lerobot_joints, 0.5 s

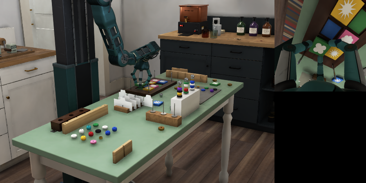R joints -84 14 87 45 -106 89, 44 367 48, -8 -1 -100, 99 9 -8, 54, tips 0 -34 152, 31 18 152, -31 18 152. Torso joints 768. Base. Camera 1330 -1225 644, -61 74 -30, 77 63 -2
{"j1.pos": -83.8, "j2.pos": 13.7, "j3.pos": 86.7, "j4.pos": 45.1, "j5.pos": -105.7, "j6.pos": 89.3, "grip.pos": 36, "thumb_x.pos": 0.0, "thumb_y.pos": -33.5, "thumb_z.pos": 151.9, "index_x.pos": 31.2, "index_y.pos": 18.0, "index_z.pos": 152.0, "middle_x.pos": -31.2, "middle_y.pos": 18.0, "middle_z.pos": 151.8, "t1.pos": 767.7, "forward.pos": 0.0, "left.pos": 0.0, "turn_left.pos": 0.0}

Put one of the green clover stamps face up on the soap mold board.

{"j1.pos": -83.5, "j2.pos": 13.5, "j3.pos": 84.2, "j4.pos": 44.7, "j5.pos": -103.6, "j6.pos": 87.6, "grip.pos": 26, "thumb_x.pos": 0.0, "thumb_y.pos": -28.0, "thumb_z.pos": 150.3, "index_x.pos": 19.2, "index_y.pos": 14.0, "index_z.pos": 148.9, "middle_x.pos": -18.2, "middle_y.pos": 15.0, "middle_z.pos": 148.8, "t1.pos": 767.7, "forward.pos": -0.1, "left.pos": 0.0, "turn_left.pos": 0.0}
